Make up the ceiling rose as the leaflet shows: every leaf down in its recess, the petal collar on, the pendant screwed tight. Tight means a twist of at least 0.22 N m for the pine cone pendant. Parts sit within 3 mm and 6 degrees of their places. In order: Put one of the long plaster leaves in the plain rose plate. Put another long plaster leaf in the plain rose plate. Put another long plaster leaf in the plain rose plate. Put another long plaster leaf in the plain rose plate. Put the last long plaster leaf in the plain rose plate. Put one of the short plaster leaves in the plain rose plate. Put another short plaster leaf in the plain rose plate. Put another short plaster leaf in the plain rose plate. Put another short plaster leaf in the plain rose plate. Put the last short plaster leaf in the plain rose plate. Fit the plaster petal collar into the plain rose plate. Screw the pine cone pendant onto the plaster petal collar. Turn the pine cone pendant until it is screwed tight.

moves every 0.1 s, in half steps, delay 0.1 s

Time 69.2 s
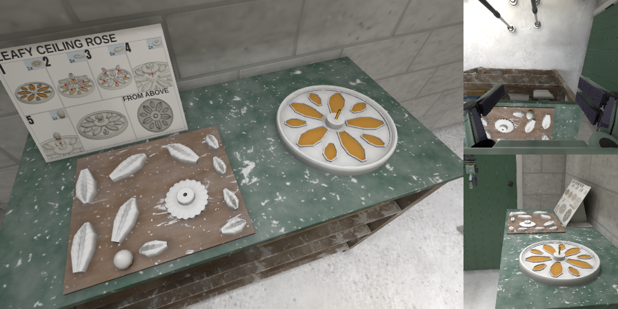C554 R448581213500600500405500469120e438560133

hold
B503498500
B509493499
B519486499
B529479498
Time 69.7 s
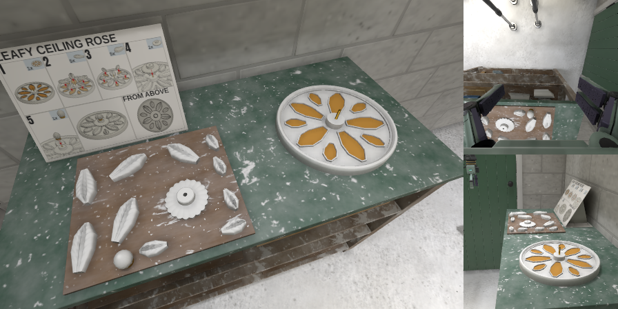C554 R449581215500600500405500469120e438560134

B537473497
B544468496
B550463496
B553461496
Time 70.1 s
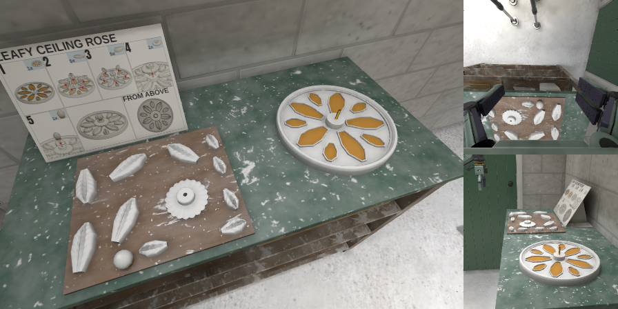C554 R457581239500600500405500470120e446560159

B555459496
B554460496
B553460496
B549464497
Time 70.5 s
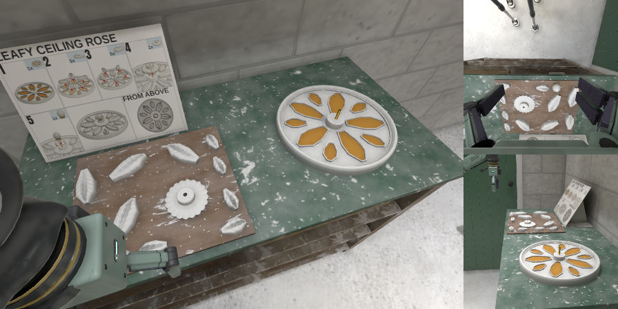C554 R468581267500600500404500471120e456560187

B543468497
B537473497
B528480498
B519486499
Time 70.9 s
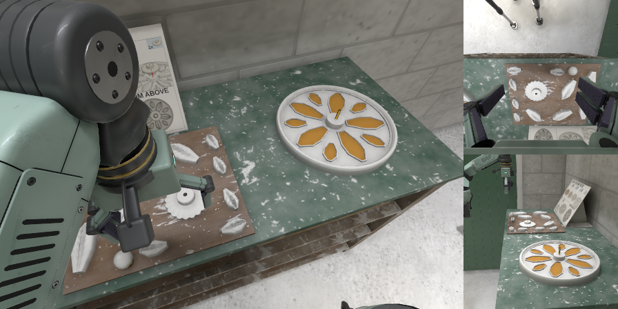C554 R475581286500600500404500472120e463560206

B509493499
hold
hold
hold
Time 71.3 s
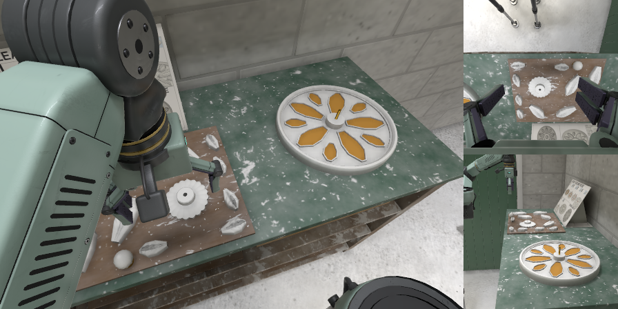C554 R476581289500600500404500472120e464560209

hold
hold
hold
R495508518500498500460
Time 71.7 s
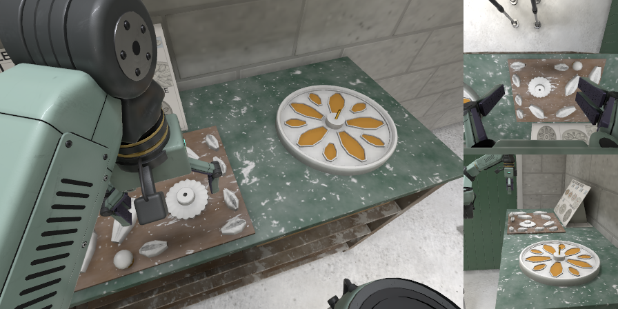C554 R476581289500600500404500472120e464560209

R490516541500494500460
R485526566500484500460
R482532581500476500460e488482556
R478536591501468502460e491478564
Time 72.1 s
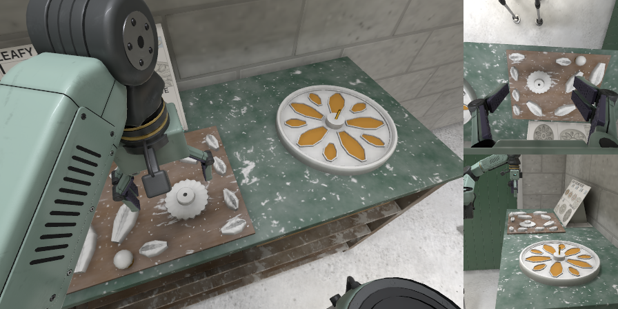C554 R474586301500600499407500462101e461558218

R477536593503466501461e488486569
R478538595503464501500e483502579
R477538593503464501500
R477538593503464501500e486514582
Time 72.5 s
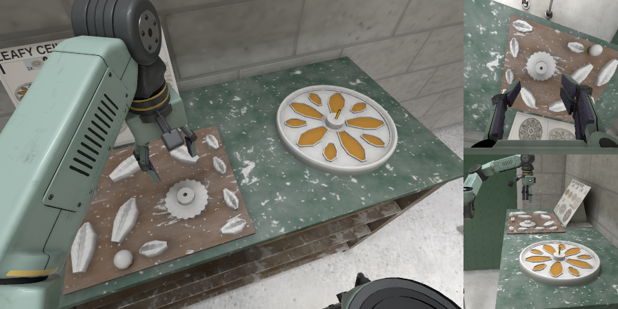C554 R469593318500600499418500443069e459557230

R477536593503464501500e491514583
R478542595503464501500
R478546591503464501500
R482552577503468501500
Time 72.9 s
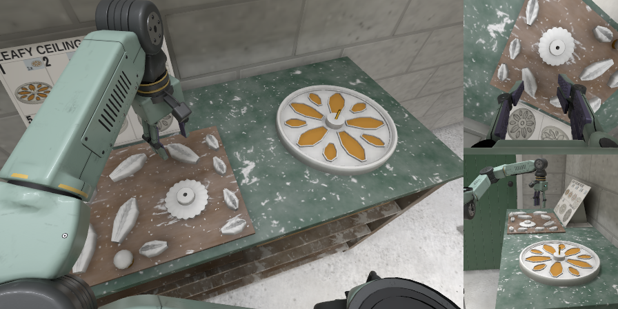C554 R464602340500600500438500422062e457560252

R486558563501474502500
R490554541503482501500
R494540521
R497522505
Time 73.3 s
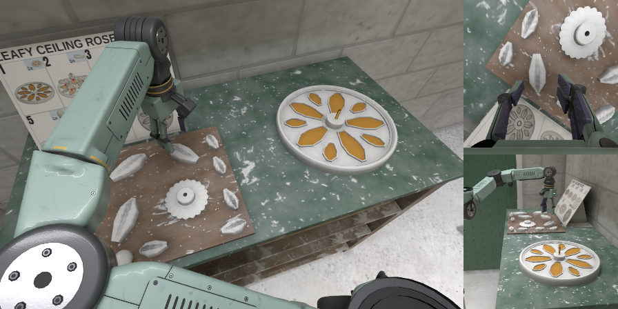C554 R462613349500600500449500414062e457564260

R501508502500500500500
hold
hold
R498518507500498500500
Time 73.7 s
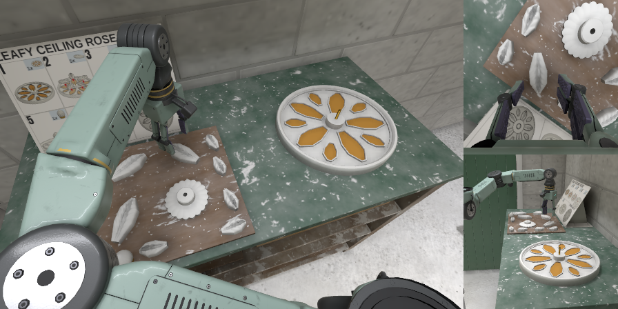C554 R462614349500600500449500414062e457565260

R498536513
R500552513500498500500
R502554506
R500546500
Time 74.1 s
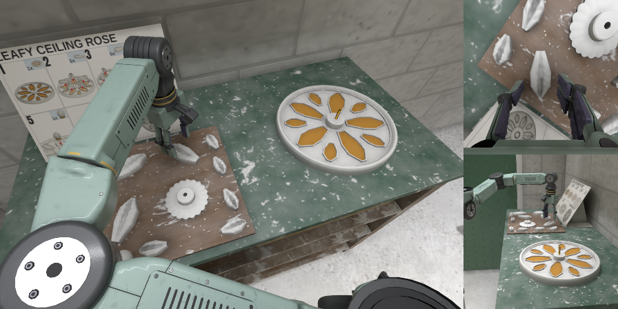C554 R462622351500600500450500413062e456568261

R500532500
R500516500
hold
hold
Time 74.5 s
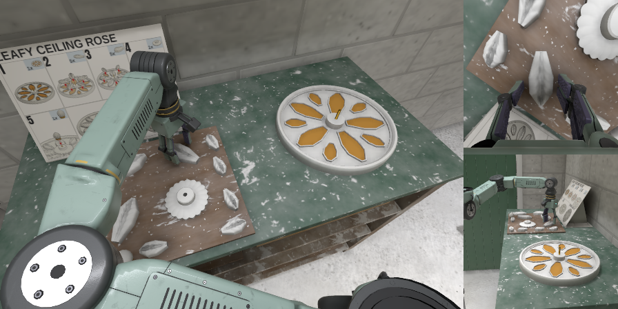C554 R462628351500600500450500414062e455571261

hold
R500500500500500500460
R500500500500500500460
R500500500500500500460
R500500500500500500460
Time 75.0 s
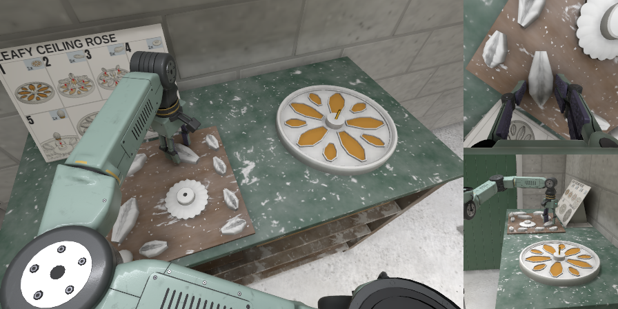C554 R462628351500600500450500414050e455571261

R500500500500500500460
R500502500500500500460
hold
hold
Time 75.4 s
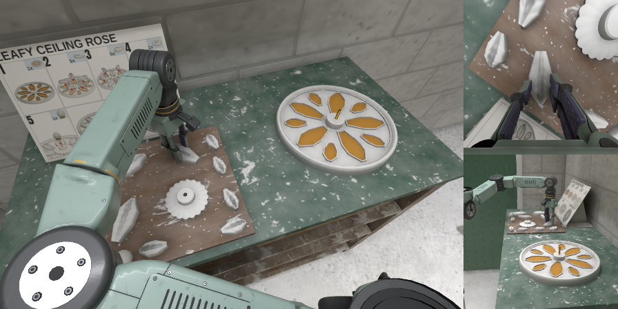C554 R462626351500600500450500414028e455571261

hold
hold
R500504500
R500502500500500500500
